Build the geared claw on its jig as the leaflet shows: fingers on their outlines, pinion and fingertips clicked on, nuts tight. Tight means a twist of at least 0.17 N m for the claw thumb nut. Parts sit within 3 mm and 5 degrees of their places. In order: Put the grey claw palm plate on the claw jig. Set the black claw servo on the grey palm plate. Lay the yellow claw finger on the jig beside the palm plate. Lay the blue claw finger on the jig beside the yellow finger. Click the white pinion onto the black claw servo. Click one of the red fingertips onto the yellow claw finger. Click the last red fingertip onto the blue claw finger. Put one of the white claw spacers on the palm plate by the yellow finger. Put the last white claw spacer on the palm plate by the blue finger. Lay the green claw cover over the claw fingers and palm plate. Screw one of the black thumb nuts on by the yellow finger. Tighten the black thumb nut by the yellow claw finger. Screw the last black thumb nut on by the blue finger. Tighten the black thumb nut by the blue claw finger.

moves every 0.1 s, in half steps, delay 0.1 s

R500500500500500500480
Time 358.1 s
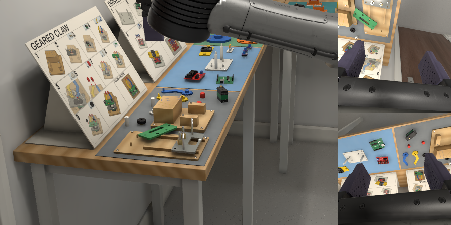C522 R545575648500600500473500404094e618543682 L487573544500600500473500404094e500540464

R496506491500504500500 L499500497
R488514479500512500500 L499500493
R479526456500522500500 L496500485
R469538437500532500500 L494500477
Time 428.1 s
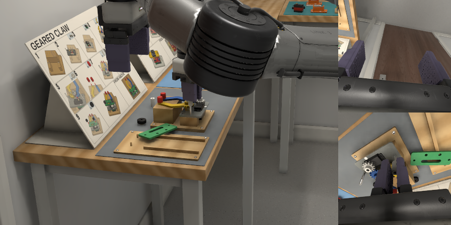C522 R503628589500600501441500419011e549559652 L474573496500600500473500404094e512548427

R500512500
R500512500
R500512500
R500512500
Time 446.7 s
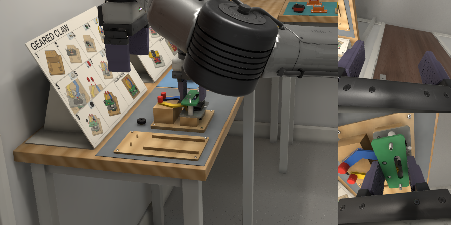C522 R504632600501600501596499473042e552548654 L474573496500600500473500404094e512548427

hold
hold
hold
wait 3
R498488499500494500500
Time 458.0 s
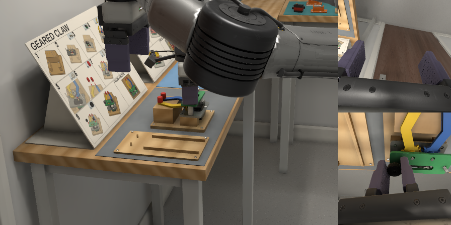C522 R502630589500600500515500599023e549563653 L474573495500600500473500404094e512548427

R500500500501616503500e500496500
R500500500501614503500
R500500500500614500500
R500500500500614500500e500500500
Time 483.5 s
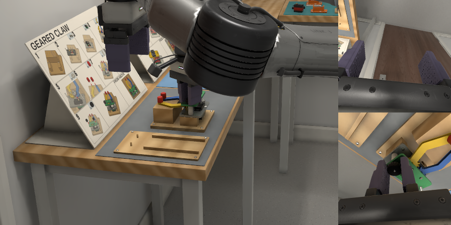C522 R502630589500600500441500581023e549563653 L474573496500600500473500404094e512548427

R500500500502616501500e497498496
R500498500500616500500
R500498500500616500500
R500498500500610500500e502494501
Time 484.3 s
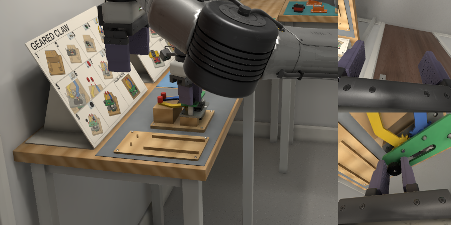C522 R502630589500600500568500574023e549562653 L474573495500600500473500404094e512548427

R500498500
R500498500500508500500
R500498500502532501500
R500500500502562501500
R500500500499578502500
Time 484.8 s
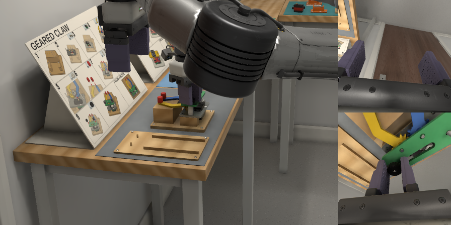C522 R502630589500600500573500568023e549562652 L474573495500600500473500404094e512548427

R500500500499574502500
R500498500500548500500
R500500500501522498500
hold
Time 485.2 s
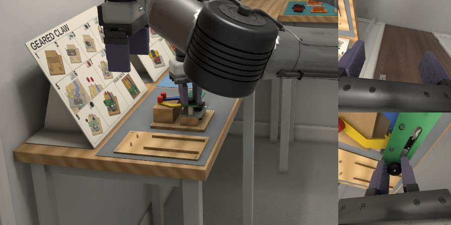C522 R502630589500600500596500528023e549563653 L474573495500600500473500404094e512548427

hold
R499500502500502500510
R499500502500502500508
hold
hold
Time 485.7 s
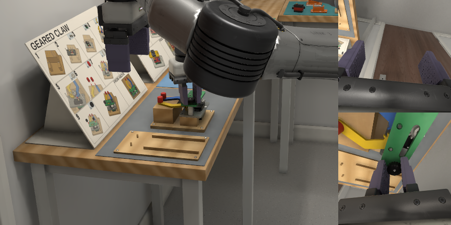C522 R502630589500600500596500526023e549563653 L474573495500600500473500404094e512548427

hold
hold
hold
hold
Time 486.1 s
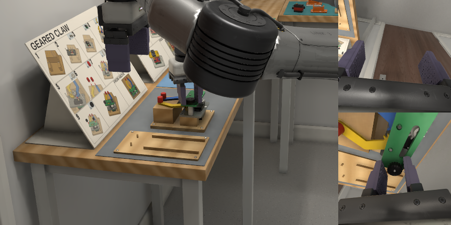C522 R502630589500600500597500526031e549563653 L474573495500600500473500404094e512548427

R500486500500498500500
R498472504500492500500e504476502
R494470517500468500500
R489480535500442500509
R486490547500422500500
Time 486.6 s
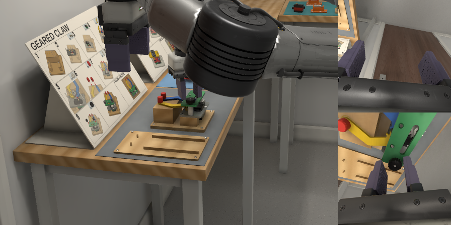C522 R501626591500600500594500534031e550559653 L474573495500600500473500404094e512548427

R483496552500410500500
R482502554500404500500
R481504556500402500500
R483506556500402500500e518502518
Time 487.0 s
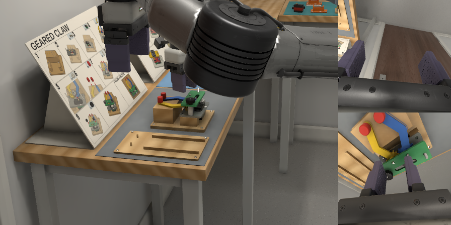C522 R498625601500600500558500581039e554561658 L474573496500600500473500404094e512548427

R483508556500402500500
R481510556500402500500
R481514556500402500500
R483516556500402500500
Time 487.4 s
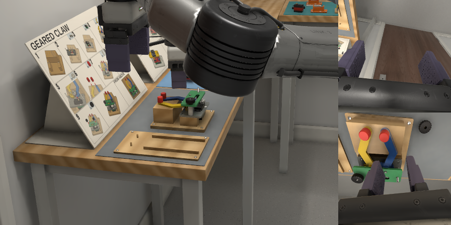C522 R495627612500600500493500600040e557562661 L474573496500600500473500404094e512548427

R484518555500404500500
R482522554500406500500
R484526550500412500500
R488530538502432501500e504514504
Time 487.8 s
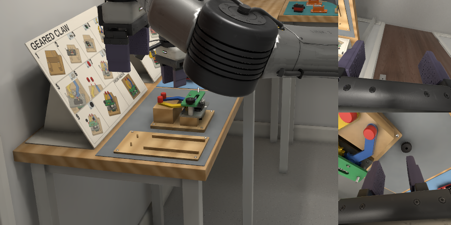C522 R491630624501600500432501573040e560566664 L474573496500600500473500404094e512548427

R492528525502454501500e499510502
R497520510500478500500e498504499
hold
R500498500
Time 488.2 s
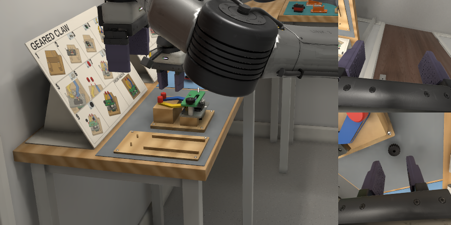C522 R489635629501600500411500545040e560568664 L474573496500600500473500404094e512548427

hold
R498502499
R497518496500498500500
R496536491
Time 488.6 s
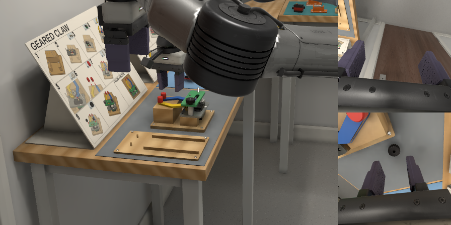C522 R489636629501600500411500545040e560568664 L474573496500600500473500404094e512548427

R496548491
R498548495
R500540500
R500530500
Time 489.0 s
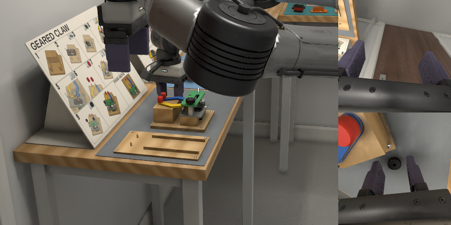C522 R489645628501600500410501544040e558572662 L474573495500600500473500404094e512548427

R500516500
hold
hold
R500500500499500502460
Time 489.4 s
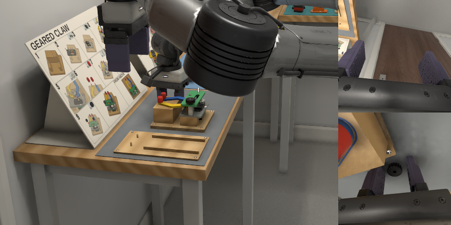C522 R489648628501600500410501544040e558575662 L474573495500600500473500404094e512548427

hold
hold
hold
hold
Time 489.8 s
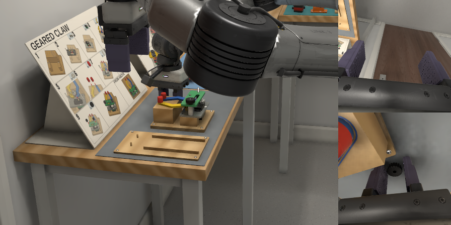C522 R489648628500600500410500544026e558575662 L474573496500600500473500404094e512548427

hold
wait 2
R500484500500498500500
R501466498500492500500
R505444494500470500500
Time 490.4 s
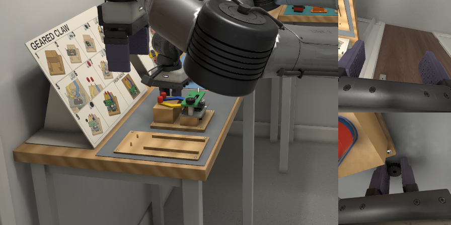C522 R489647628500600500410500543022e558574662 L474573495500600500473500404094e512548427

R515436487501446498500
R523438480501424498500
R525448477500410500500
R526460475500404500500e510472507
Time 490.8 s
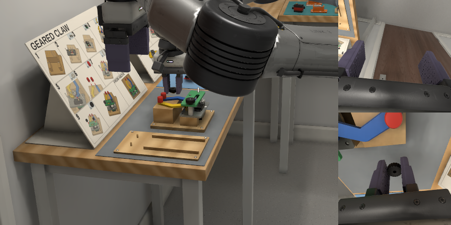C522 R491635626500600500401500511022e560568664 L474573496500600500473500404094e512548427

R528468476500404500500
R528474476501404498500
R528476476501404498500
R526480475500404500500
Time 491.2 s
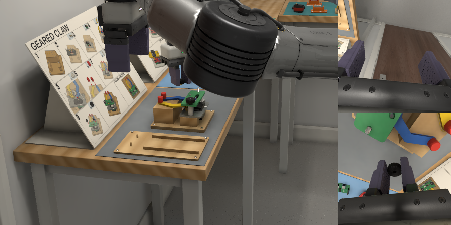C522 R497628621500600500416500446022e563564666 L474573496500600500473500404094e512548427

R526482475500402500500
R526486475500402500500e504488502
R525488477501404498500
R525492477501406498500
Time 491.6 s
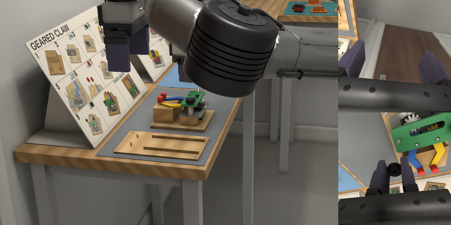C522 R502624615499600500470500405022e564562667 L474573496500600500473500404094e512548427

R524496478500412500500
R521504481498428499500
R515508487498450499500
R508510493500474500500
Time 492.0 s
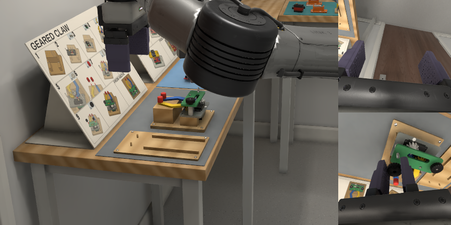C522 R507624611500600500530500404022e565562667 L474573496500600500473500404094e512548427

R501508498
hold
R500502500500500500500
hold
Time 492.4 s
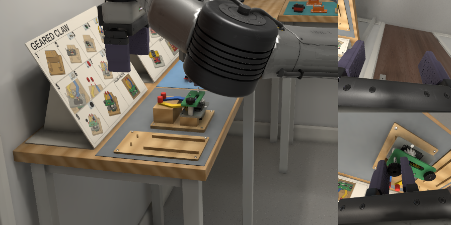C522 R508625610500600500541500409022e565563667 L474573495500600500473500404094e512548427

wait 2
R500504500
R500506500
R500508500
R500508500
R500510500
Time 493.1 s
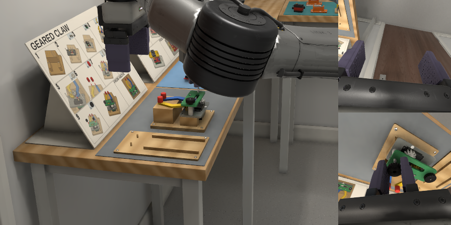C522 R508626610500600500541500409022e564564667 L474573496500600500473500404094e512548427

R500510500
R500510500
R500512500
R500512500
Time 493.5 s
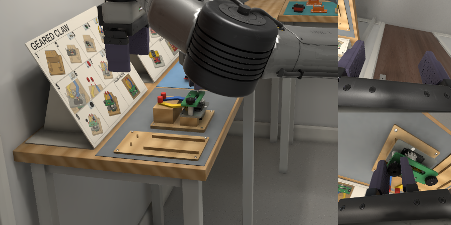C522 R508628610500600500541500409022e564565667 L474573496500600500473500404094e512548427

R500510500
hold
hold
R500502500500518500500e500492500
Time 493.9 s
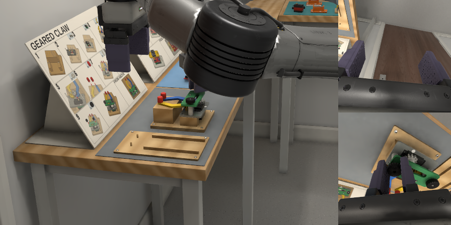C522 R508630610500600500541500409022e564566667 L474573496500600500473500404094e512548427

R500502500500540500500
R500502500500570500500
R500502500500596500500
R502500501500610500500
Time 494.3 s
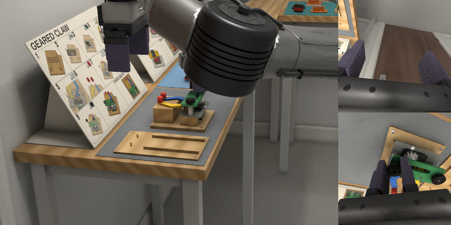C522 R508630610500600500516500401022e564565667 L474573496500600500473500404094e512548427

R502500501500614500500e500502500
R500500500499616502500
R500500500500616500500
R500500500500614500500e500500500
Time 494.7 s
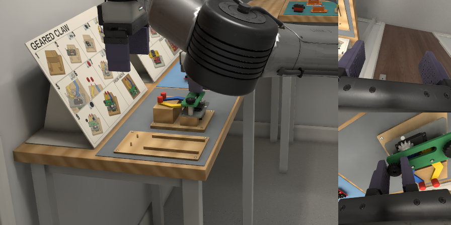C522 R508630610500600500441500419022e564566667 L474573495500600500473500404094e512548426

R500500500500612500500
R500500500499614502500
R500500500499614502500e502500501
R500500500498614499500
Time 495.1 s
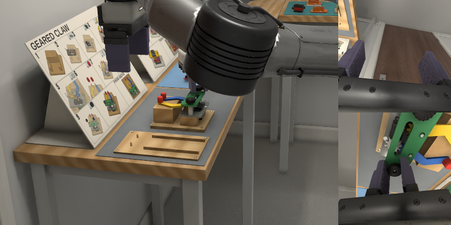C522 R508630610500600500401500486022e564566667 L474573495500600500473500404094e512548426

R500500500498614499500
R500500500500614500500
R502500501500614500500e500500500
R502500501499614502500
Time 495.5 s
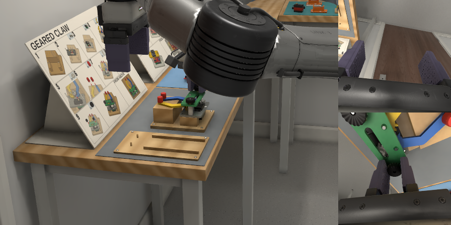C522 R508630610500600500422500562022e564567667 L474573495500600500473500404094e512548427

R502500501497614501500
R500500500498614499500e503502499
R500500500498614499500
R500500500500614500500
